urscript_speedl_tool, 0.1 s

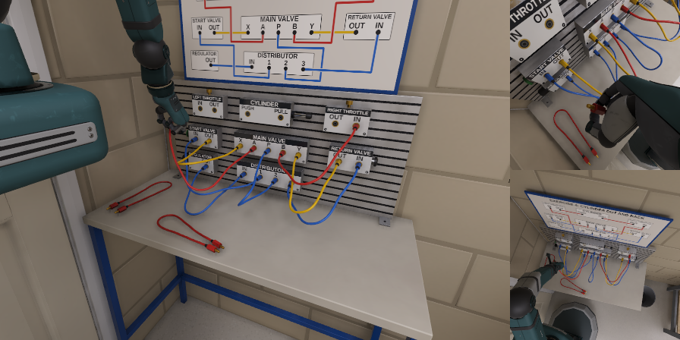R -255 216 791, -53 71 46, 78 62 -5, 0, tips 17 40 105, 20 50 106, 6 45 62. Camera 466, 1 39 92, 100 -2 0

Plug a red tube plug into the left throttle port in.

speedl(in_tool([0.168, -0.007, 0.032, -0.02, 0.34, 0.60]), a=5)
rq_move(255)
set_thumb([0.003, 0.010, -0.011])
set_index([0.003, -0.015, -0.010])
set_middle([0.000, 0.000, 0.000])
